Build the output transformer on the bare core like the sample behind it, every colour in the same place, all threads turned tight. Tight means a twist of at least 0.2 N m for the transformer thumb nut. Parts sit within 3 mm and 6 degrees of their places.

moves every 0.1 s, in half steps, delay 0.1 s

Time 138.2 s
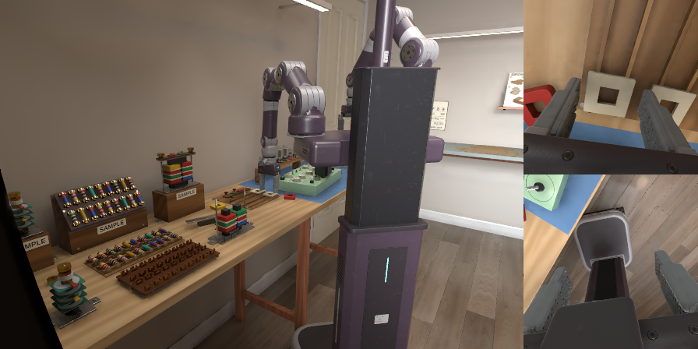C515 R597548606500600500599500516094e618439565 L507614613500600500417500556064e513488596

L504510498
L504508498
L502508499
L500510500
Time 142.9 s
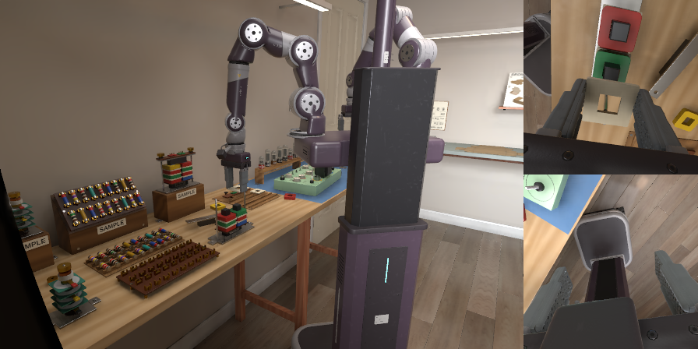C515 R597548606500600500599500516094e618439565 L476584520501600501420500560053e491459521

L496546493
L500534496
L502522499
L502520499
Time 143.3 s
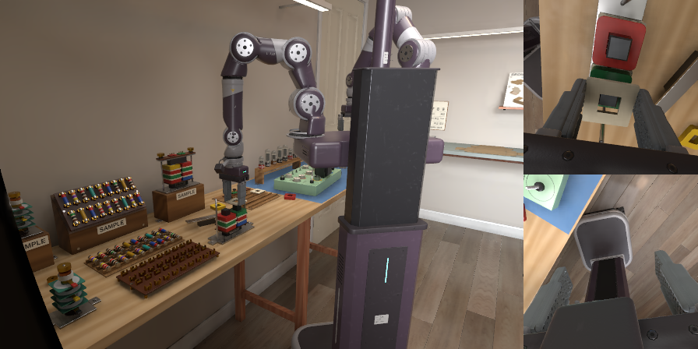C515 R597548606500600500599500516094e618439565 L475594518501600500420500560053e485468519

Re500498500 L503522501e500524500
Re500498500 L500522500e505524502
Re500498500 L500516500e504518500
Re504506494 Le501508497
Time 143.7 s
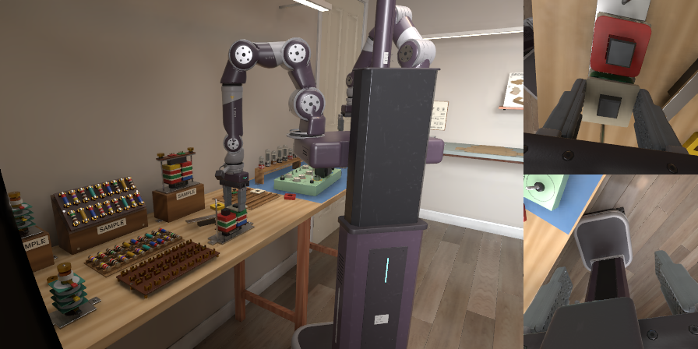C515 R597548606500600500599500516094e618438565 L475600518501600500420501560053e485473519

L502500499
hold
hold
L502500499500500500512
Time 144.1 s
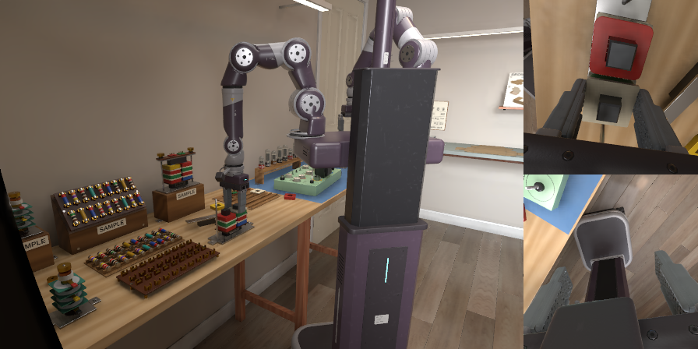C515 R597548606500600500599500516094e618439565 L475601518500600500420500560053e485474519

hold
hold
hold
L501494502
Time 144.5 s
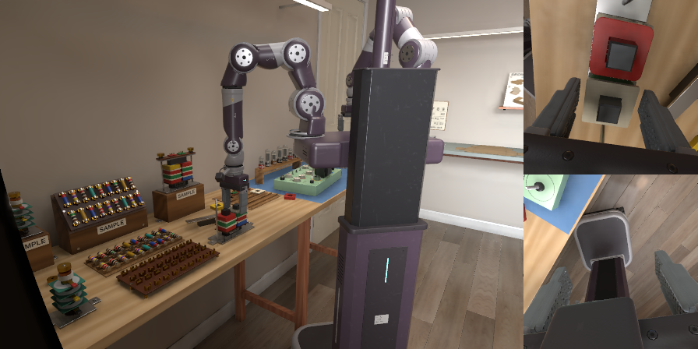C515 R597548606500600500599500516094e618439565 L475601518500600500420500560065e485475519

L501480502e501482502
Re500500500 L503462501e496462500
Re503506496 L503436501e496438500
L504420504
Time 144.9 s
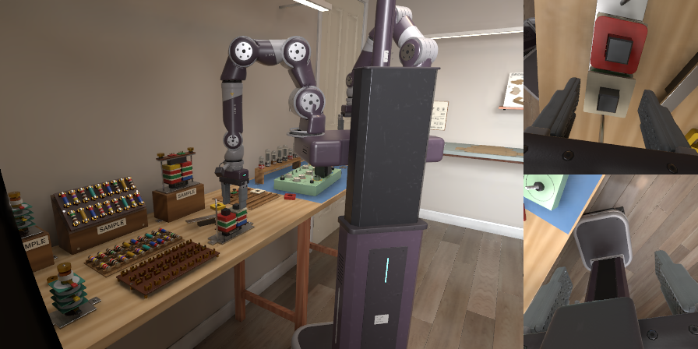C515 R597548606500600500599500516094e618439565 L475596518500600500420500560065e485470519

L508422525
L513438549
L516466577
L518492598
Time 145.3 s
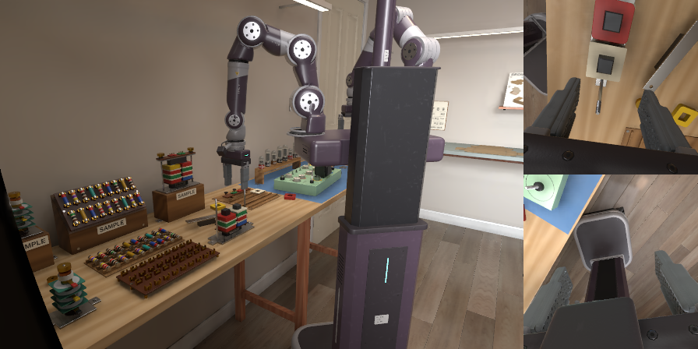C515 R597548606500600500599500516094e618439565 L476580526500600500420500560065e492455525

L518508607
L520518608
L520524608
Re500502500 L519526606e498526590
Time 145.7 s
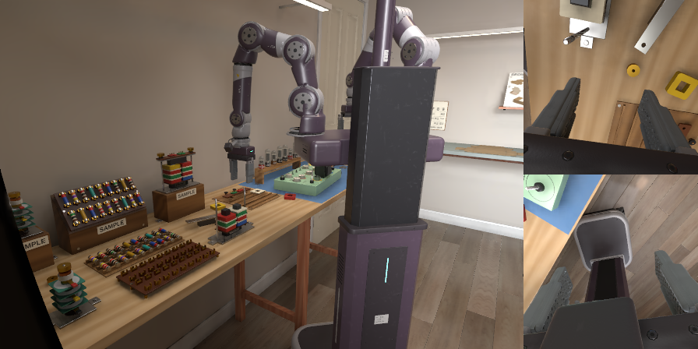C515 R597548606500600500599500516094e618439565 L479582546500600499420501560065e493456542

L519528606e508532588
Re501500502 L519532605e518536581
L519532605e522538576
L521530606
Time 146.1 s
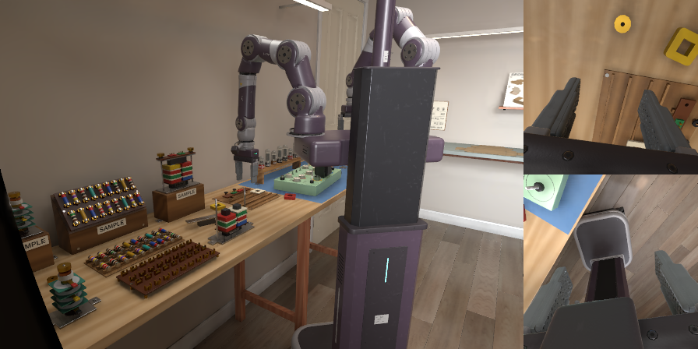C515 R597548606500600500599500516094e619440564 L483590572500600499420501560065e495463560

L521532606503500501500
L519532606
L519532606
L519532605
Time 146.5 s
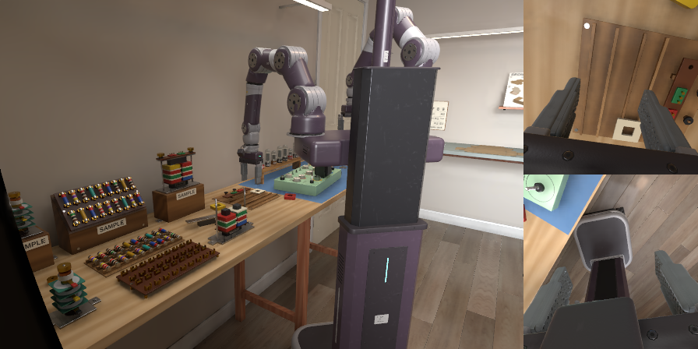C515 R597548606500600500599500516094e619440564 L487597596499600499420500560065e500472576

L518534603
L518538598
L516548581
L511556559
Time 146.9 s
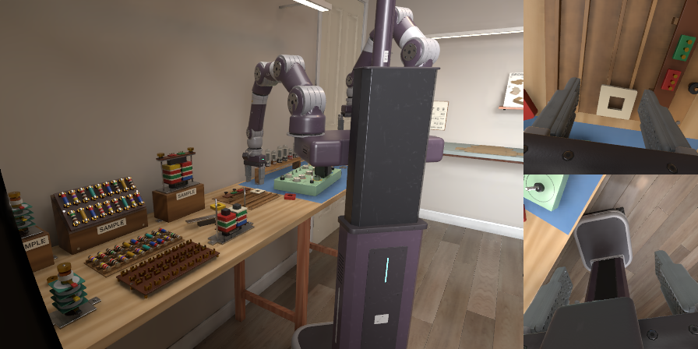C515 R597548606500600500599500516094e619440564 L491606617500600499420500560065e505483588

L506548535
L504534516
L503516505
hold
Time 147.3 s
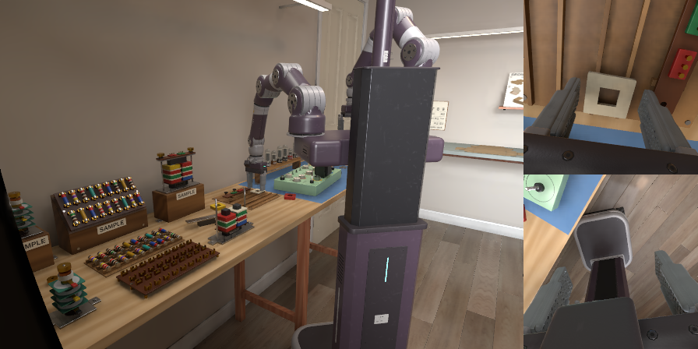C515 R597548606500600500599500516094e619440564 L492615624500600499420500560065e506495593

hold
hold
L501502497
L501508497
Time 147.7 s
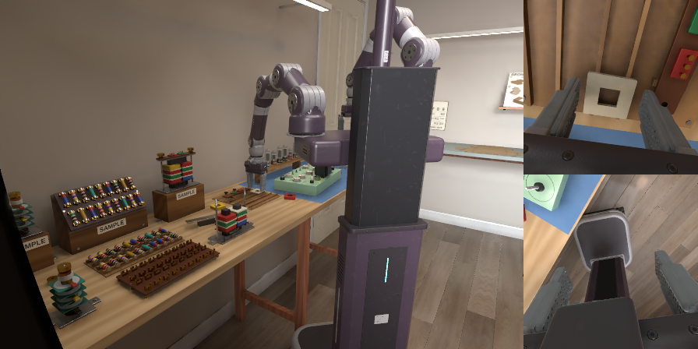C515 R597548606500600500599500516094e619440564 L492615624500600500420500560065e506496593

L501510497
L501508497
L502506499
L502506499
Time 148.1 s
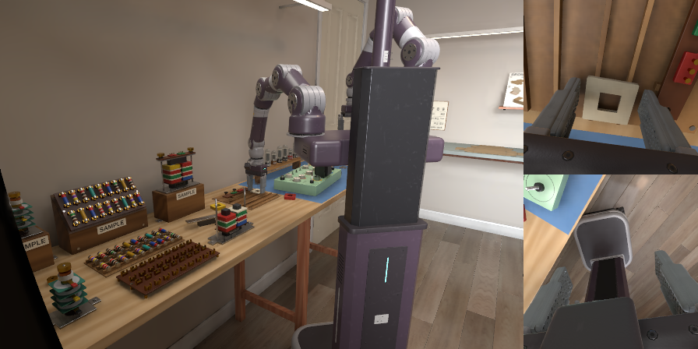C515 R597548606500600500599500516094e619440564 L492618624500600500420500560065e506498594

hold
hold
L501498497500500500478
hold
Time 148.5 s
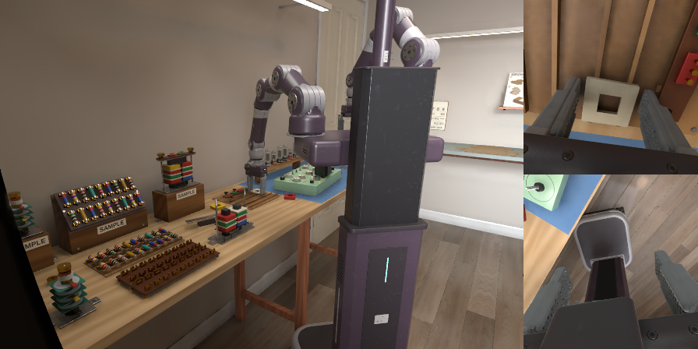C515 R597548606500600500599500516094e619440564 L492618624500600500420500560065e506499594

hold
hold
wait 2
L502482499
L502462495
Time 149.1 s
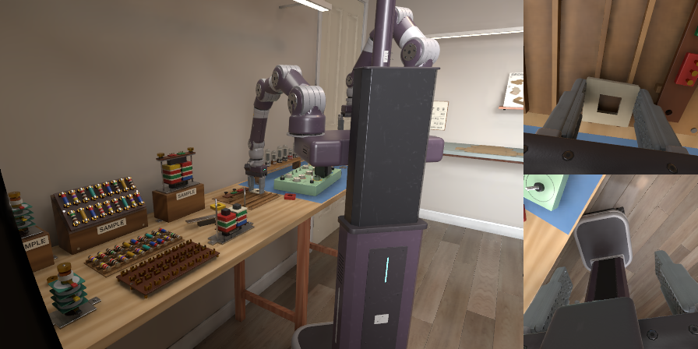C515 R597548606500600500599500516094e619440564 L492618624500600500420500560053e506499594

L497446477
L493440454
L486448427
L480460405
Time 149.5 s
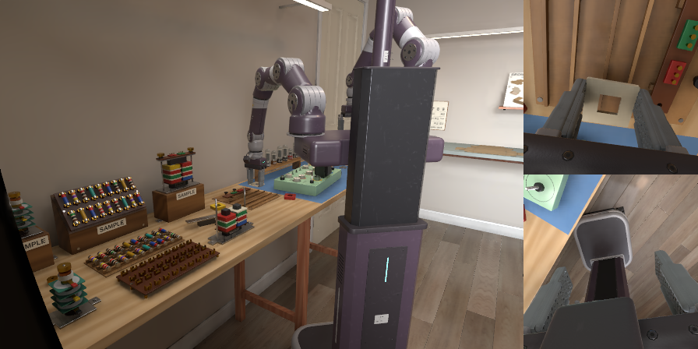C515 R597548606500600500599500516094e619440564 L491607617500600501420499560053e505488590

L479466394
L480468392
L481468394
L479468394
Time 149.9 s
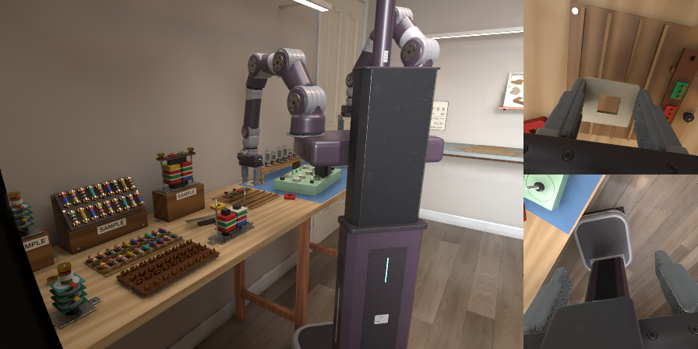C515 R597548606500600500599500516094e619440564 L486600595500600501420499560053e499476579

L478468393
L480466392
L481466394
L479468394
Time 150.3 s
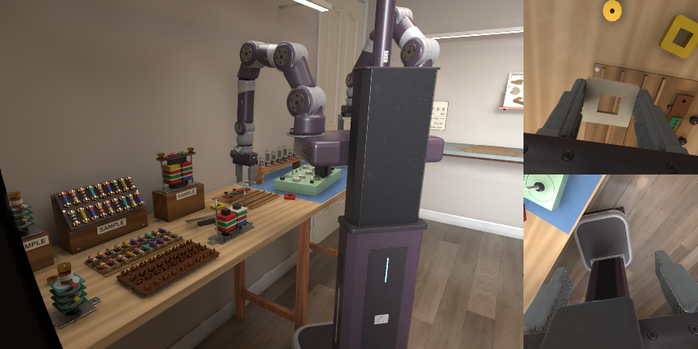C515 R597548606500600500599500516094e618440564 L481593572500600501420499560053e493468564

L479468394e485470416
L479468394e493472410
L479466394e500472411
L477466395e504474413
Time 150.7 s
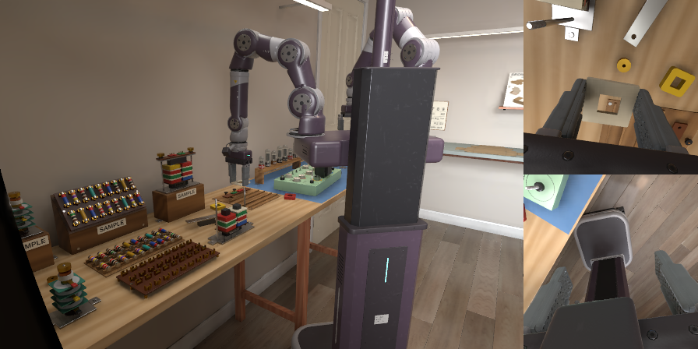C515 R597548606500600500599500516094e619440564 L476586549500600501420499560053e489461546

L479472394
L478476393
L477482391
L478492393
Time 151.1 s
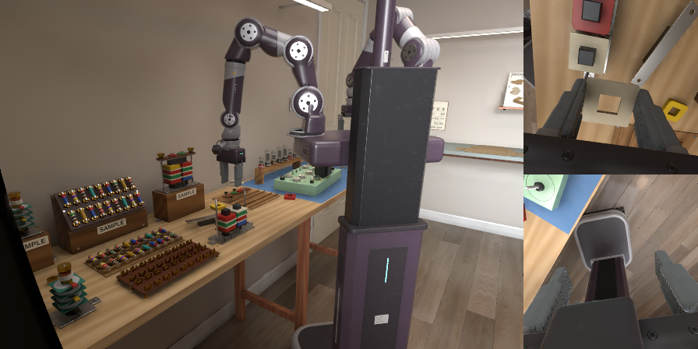C515 R597548606500600500599500516094e619440564 L471580526500600501420499560053e490456528

L481510407
L485526425
L490546453
L496558479
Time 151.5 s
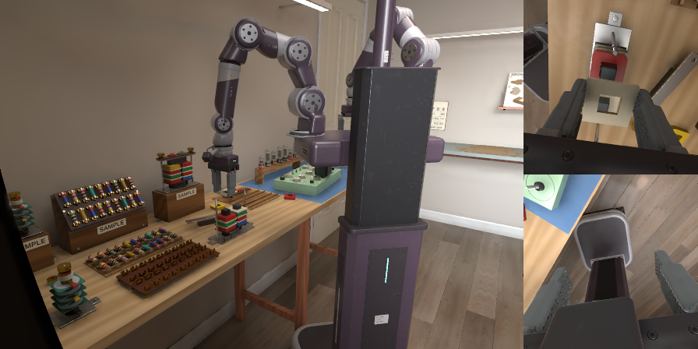C515 R597548606500600500599500516094e619440564 L467584508500600501420499560053e488459514

L499550494
L499534498
L503516501
L503504501
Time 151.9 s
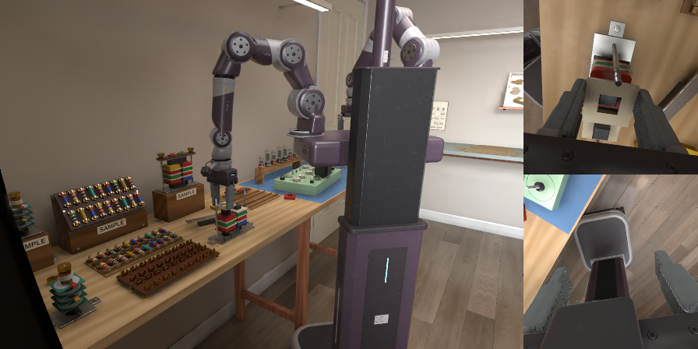C515 R597548606500600500599500516094e619440564 L466594506500600500420500560053e482468511

hold
hold
L501504502
L501508502
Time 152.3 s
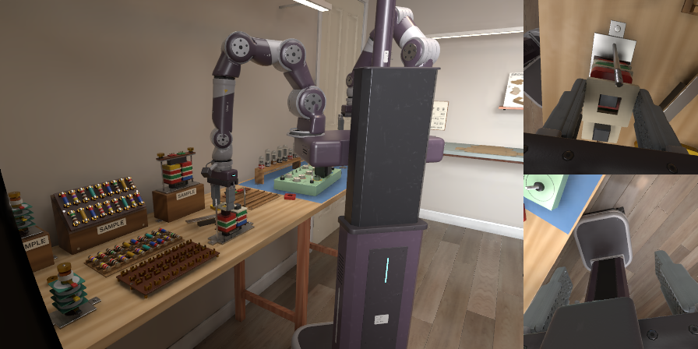C515 R597548606500600500599500516094e619440564 L466594506500600500420500560053e482468511

L501510502
L503512501
L503516501500500500500
L503522501
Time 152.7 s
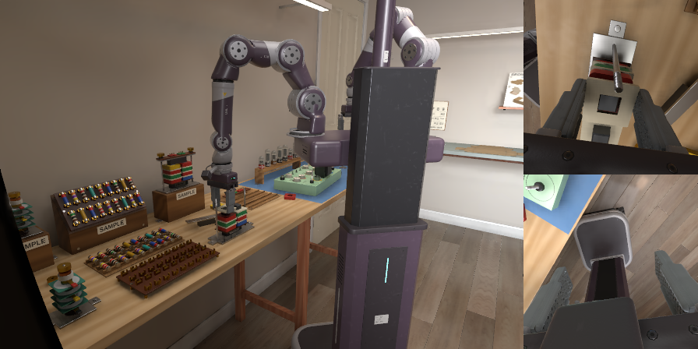C515 R597548606500600500599500516094e619440564 L466597507500600500420500560053e480471510

L500522500
L500512500
L500504500
L501500502
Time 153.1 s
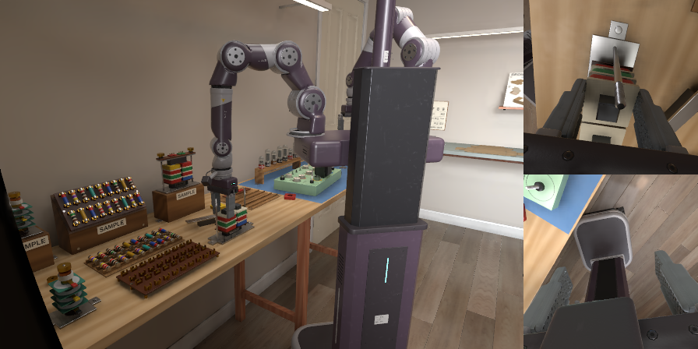C515 R597548606500600500599500516094e619440564 L466601507500600500420500560053e478475510

hold
hold
L501498502500500500512
hold
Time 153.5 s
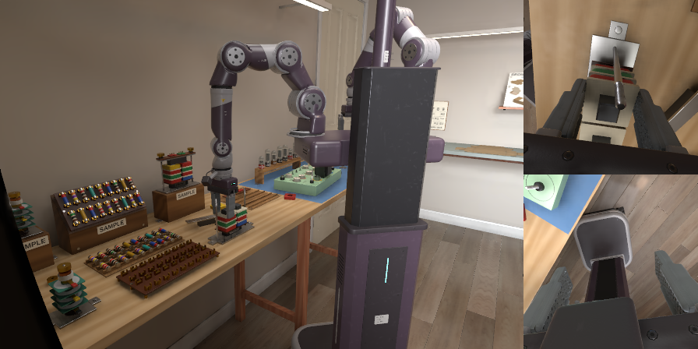C515 R597548606500600500599500516094e619440564 L466601507500600500420500560055e478475510

hold
hold
L502490499
L502474499
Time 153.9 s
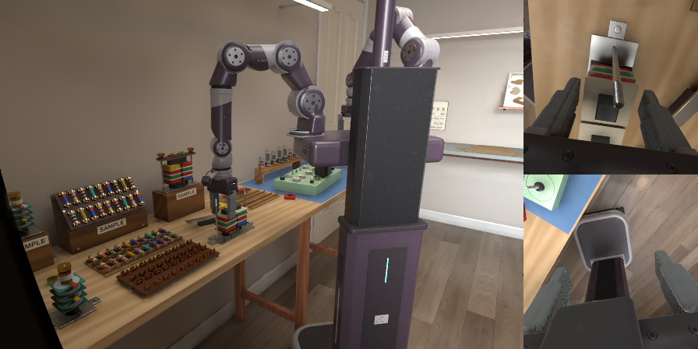C515 R597548606500600500599500516094e619440564 L466601507500600500420500560065e478475510

L503452501
L503430501
L506422513
L512426530500496500500
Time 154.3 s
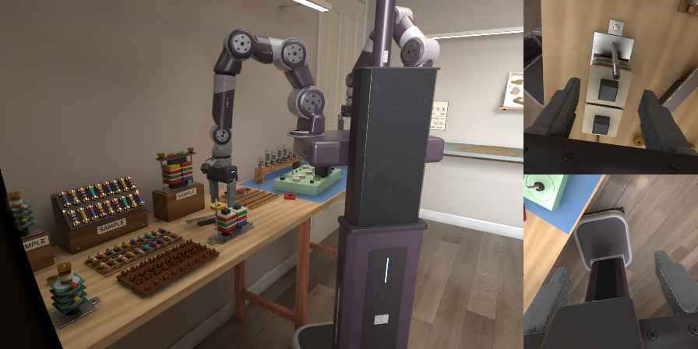C515 R597548606500600500599500516094e619440564 L466589507500600500420500560065e483466511

L519446555502492499500
L525474581502490499500
L527492598500490500500
L529500604502490499500
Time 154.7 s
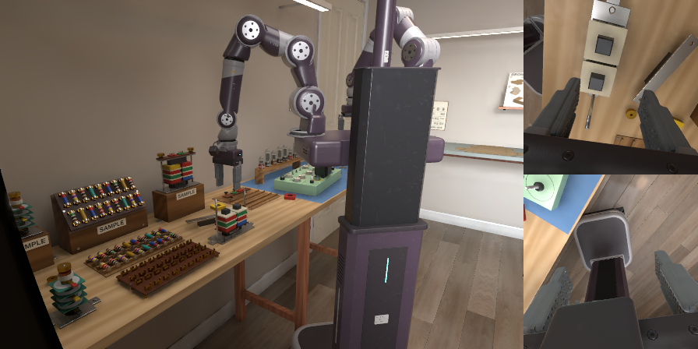C515 R597548606500600500599500516094e618440564 L470580521499600500417500555065e490455521

L529504604502488499500
L531506603502488499500
L531510603502488499500
L532518600502488499500e512516579
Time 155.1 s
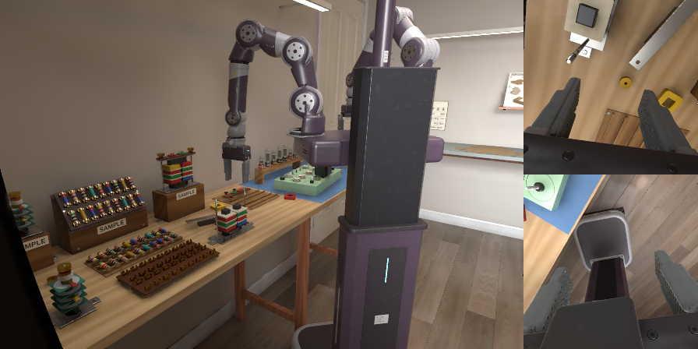C515 R597548606500600500599500516094e619440564 L476581544500600500412500548065e491455537

Re499498503 L537524598502488499500e519524578
L546528593502488499500e525526577
Re500498500 L557528583500488500500e541530569
L567528576500490500500
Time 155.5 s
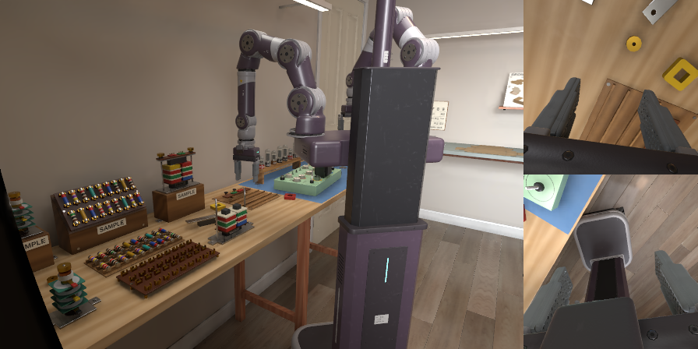C515 R597548606500600500599500516094e618440564 L485587564500600500408500540065e494460555

L574528573501490502500
L577528569501488502500
L573528571500488500500
L573528575502488499500
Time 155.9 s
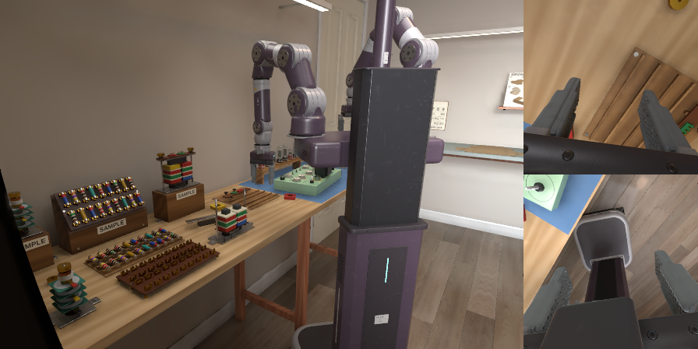C515 R597548606500600500599500516094e618440564 L501595580499600499405500532065e503466573

L575526574502490499500
L574526573502490499500
L574530573502488499500
L573532571501488497500
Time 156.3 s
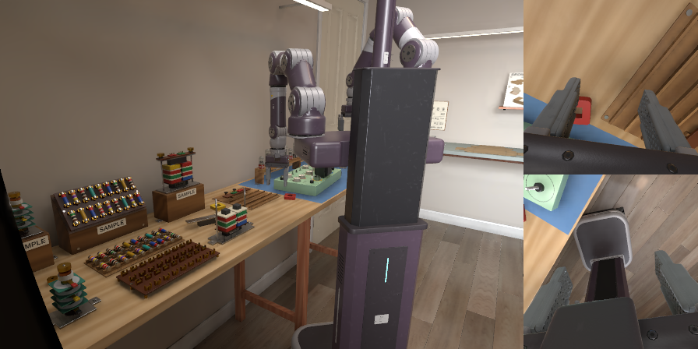C515 R597548606500600500599500516094e618440564 L518602595499600499403499524065e518473586

L565540564503492496500
L550550551504494498500
L532548533
L519538520
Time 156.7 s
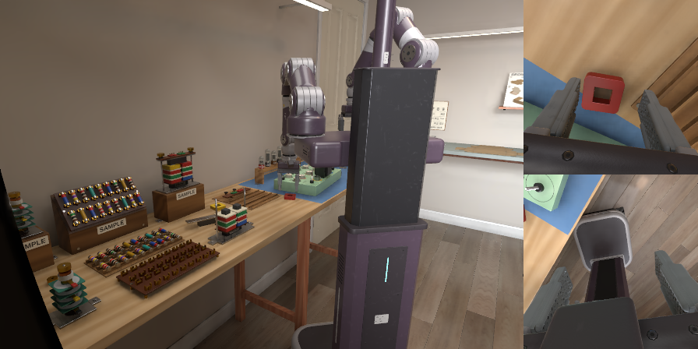C515 R597548606500600500599500516094e618440564 L530612607500600500402500518065e530483597

L509522509
L504508503
L501500502e498504487
Le498502487
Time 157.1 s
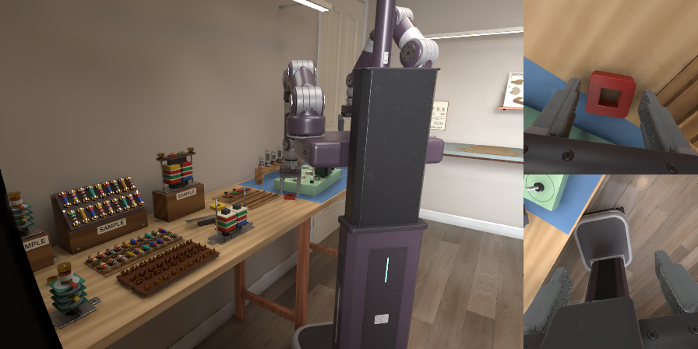C515 R597548606500600500599500516094e619440564 L532616609500600500402500518065e532489598

Le498502487
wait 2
L499502498
L498506496498500501500
L500508496498502501500
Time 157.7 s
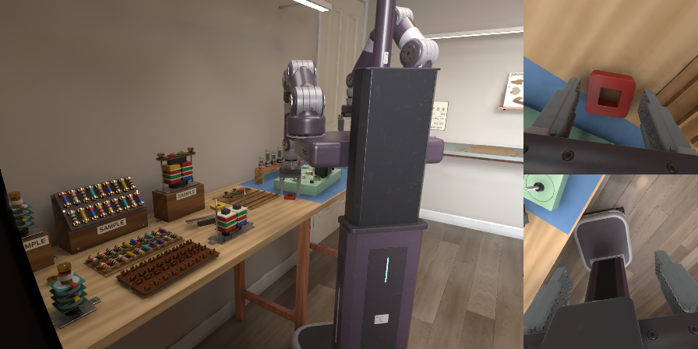C515 R597548606500600500599500516094e619440564 L532617609500600500402500518065e532489598

L501508497
L501508497
L498508496
L499508498
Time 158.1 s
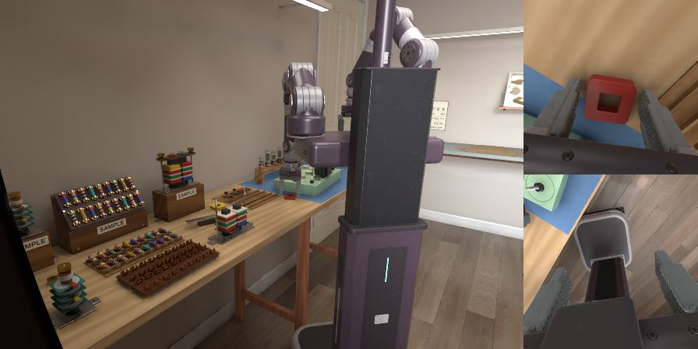C515 R597548606500600500599500516094e618440564 L532619608500600499402500519065e532491600

L501508497
L502506499
L500502500
hold
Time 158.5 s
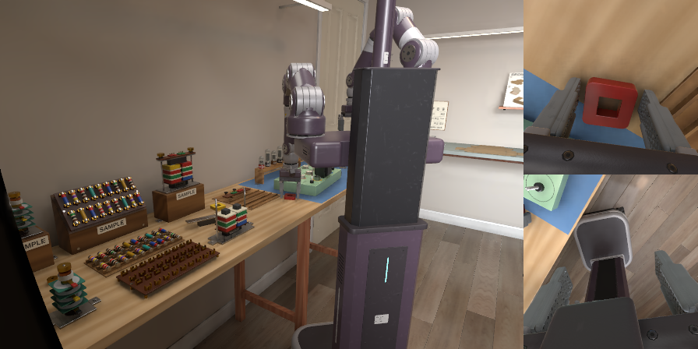C515 R597548606500600500599500516094e618440564 L532621608500600500402500519065e532493599

L501498497500500500476
hold
hold
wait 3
L499482498
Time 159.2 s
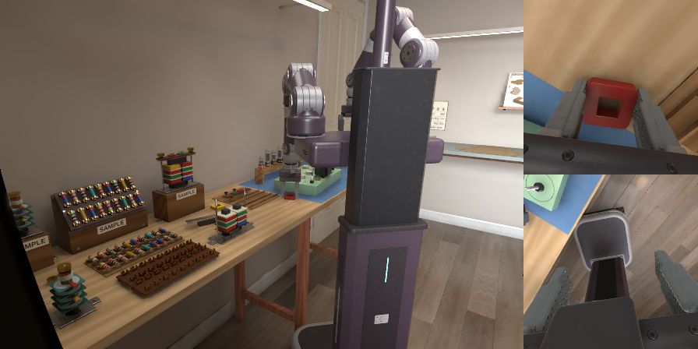C515 R597548606500600500599500516094e618440564 L532621608500600499402500519051e532493600

L498464496
L488448486501502502500
L475440472501504502500
L454446453500506500500
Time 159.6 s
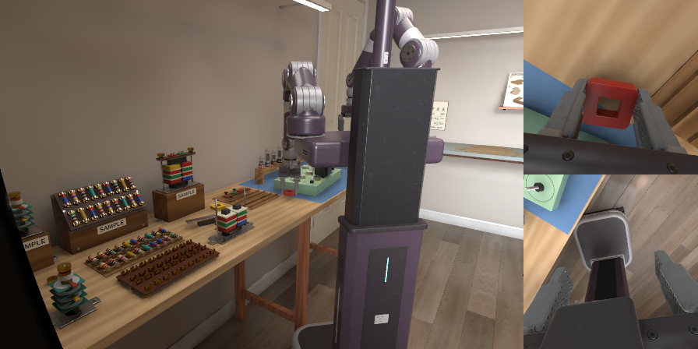C515 R597548606500600500599500516094e618440564 L530614607500600500402500519051e531486599

L437456435499510498500
L431462429500512500500
L432464426498512501500
L432464426498510501500
